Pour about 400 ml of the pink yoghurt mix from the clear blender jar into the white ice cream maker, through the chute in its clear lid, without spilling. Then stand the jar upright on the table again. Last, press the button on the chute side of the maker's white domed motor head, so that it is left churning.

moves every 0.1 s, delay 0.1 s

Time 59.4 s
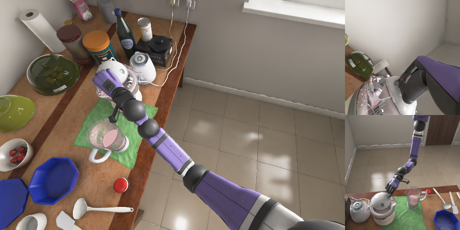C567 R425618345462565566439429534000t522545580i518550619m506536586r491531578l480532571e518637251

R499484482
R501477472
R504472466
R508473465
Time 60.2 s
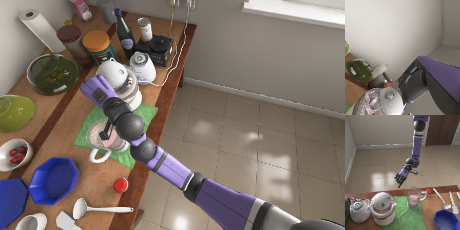C567 R429602324462564566439429534000t522545580i518550619m506536586r491531578l480532571e517639243

R503496495
hold
hold
hold
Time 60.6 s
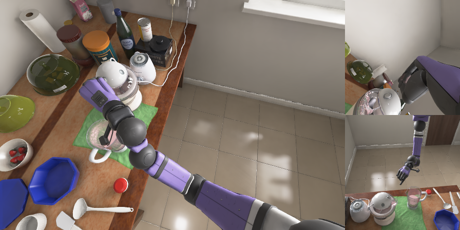C567 R431600321462565566439429534000t522545580i518550619m506536586r491531578l480532571e517639242

hold
hold
hold
hold
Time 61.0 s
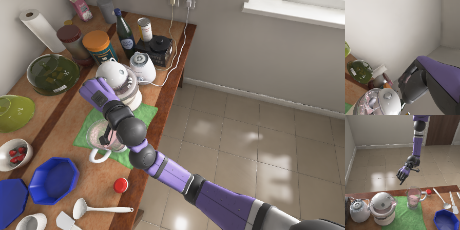C567 R431600321462565566439429534000t522545580i518550619m506536586r491531578l480532571e517639242

hold
hold
hold
hold
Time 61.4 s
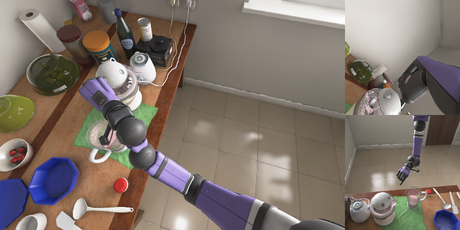C567 R431600321462565566439429534000t522545580i518550619m506536586r491531578l480532571e517639242

hold
hold
hold
hold
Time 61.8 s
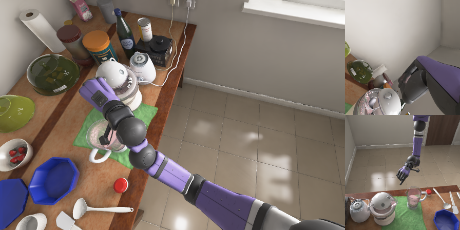C567 R431600321462565566439429534000t522545580i518550619m506536586r491531578l480532571e517639242

hold
hold
hold
hold
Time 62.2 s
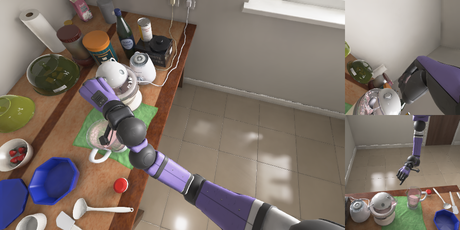C567 R431600321462565566439429534000t522545580i518550619m506536586r491531578l480532571e517639242

hold
hold
hold
hold
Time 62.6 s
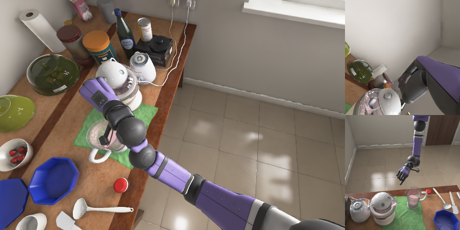C567 R431600321462565566439429534000t522545580i518550619m506536586r491531578l480532571e517639242

hold
hold
hold
hold
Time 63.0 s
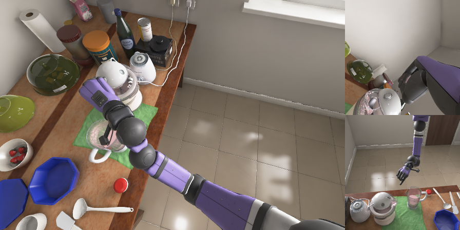C567 R431600321462565566439429534000t522545580i518550619m506536586r491531578l480532571e517639242

hold
hold
hold
hold
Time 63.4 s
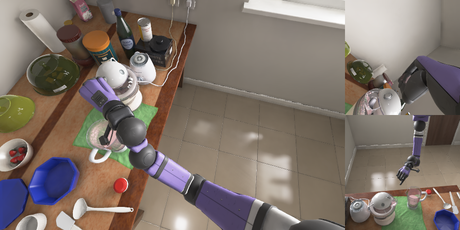C567 R431600321462565566439429534000t522545580i518550619m506536586r491531578l480532571e517639242

hold
hold
hold
hold
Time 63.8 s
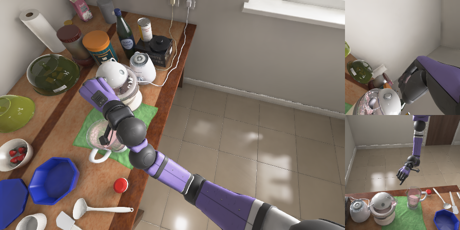C567 R431600321462565566439429534000t522545580i518550619m506536586r491531578l480532571e517639242

hold
hold
hold
hold
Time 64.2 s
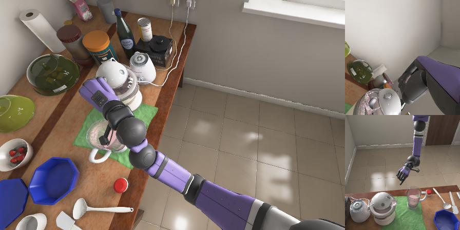C567 R431600321462565566439429534000t522545580i518550619m506536586r491531578l480532571e517639242

hold
hold
hold
hold
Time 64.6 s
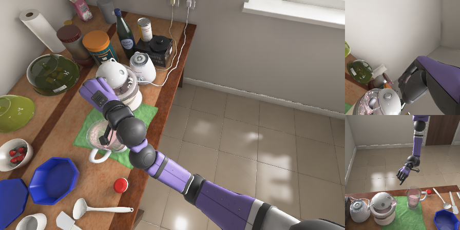C567 R431600321462565566439429534000t522545580i518550619m506536586r491531578l480532571e517639242

hold
hold
hold
hold
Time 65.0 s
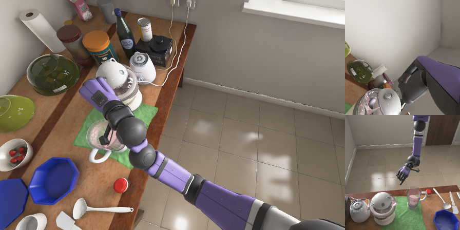C567 R431600321462565566439429534000t522545580i518550619m506536586r491531578l480532571e517639242

hold
hold
hold
hold
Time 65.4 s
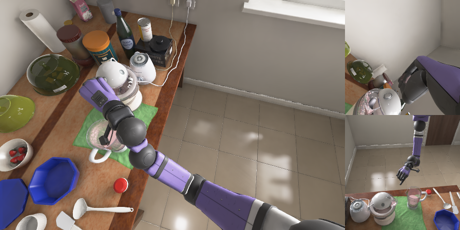C567 R431600321462565566439429534000t522545580i518550619m506536586r491531578l480532571e517639242

hold
hold
hold
hold
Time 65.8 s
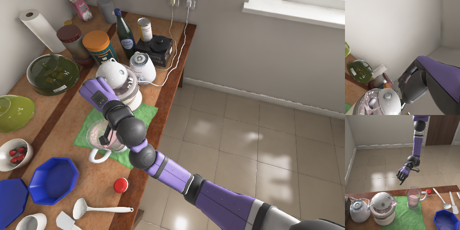C567 R431600321462565566439429534000t522545580i518550619m506536586r491531578l480532571e517639242

hold
hold
hold
hold
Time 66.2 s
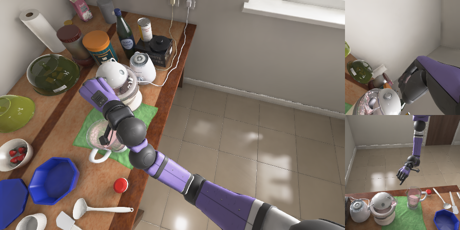C567 R431600321462565566439429534000t522545580i518550619m506536586r491531578l480532571e517639242

hold
hold
hold
hold
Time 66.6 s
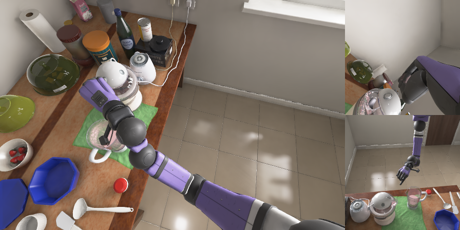C567 R431600321462565566439429534000t522545580i518550619m506536586r491531578l480532571e517639242

hold
hold
hold
hold
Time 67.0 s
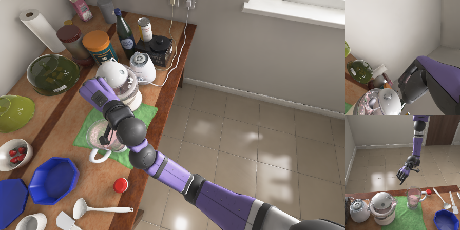C567 R431600321462565566439429534000t522545580i518550619m506536586r491531578l480532571e517639242

hold
hold
hold
hold
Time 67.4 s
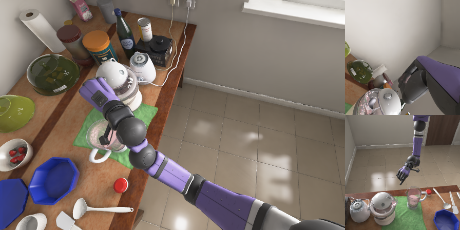C567 R431600321462565566439429534000t522545580i518550619m506536586r491531578l480532571e517639242

hold
hold
hold
hold
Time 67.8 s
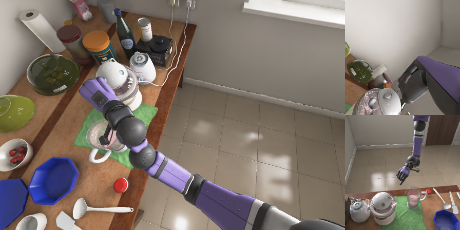C567 R431600321462565566439429534000t522545580i518550619m506536586r491531578l480532571e517639242

hold
hold
hold
hold
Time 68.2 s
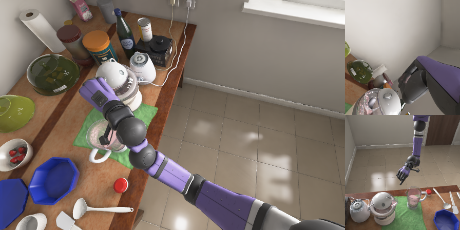C567 R431600321462565566439429534000t522545580i518550619m506536586r491531578l480532571e517639242

hold
hold
hold
hold
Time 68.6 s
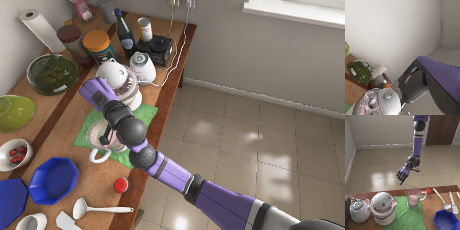C567 R431600321462565566439429534000t522545580i518550619m506536586r491531578l480532571e517639242

hold
hold
hold
hold
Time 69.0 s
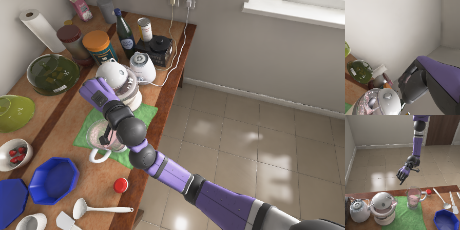C567 R431600321462565566439429534000t522545580i518550619m506536586r491531578l480532571e517639242

hold
hold
hold
hold
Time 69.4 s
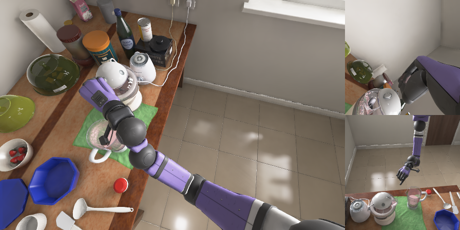C567 R431600321462565566439429534000t522545580i518550619m506536586r491531578l480532571e517639242

hold
hold
hold
hold
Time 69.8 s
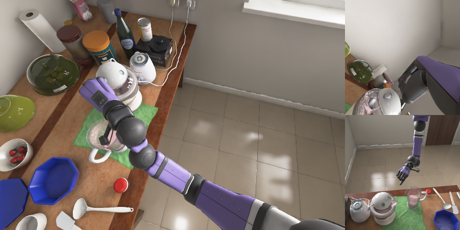C567 R431600321462565566439429534000t522545580i518550619m506536586r491531578l480532571e517639242

hold
hold
hold
hold
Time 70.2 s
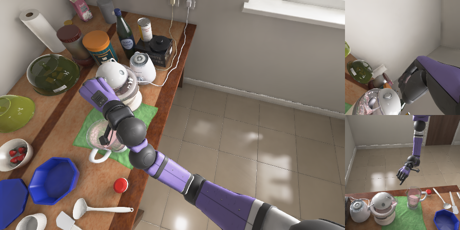C567 R431600321462565566439429534000t522545580i518550619m506536586r491531578l480532571e517639242

done
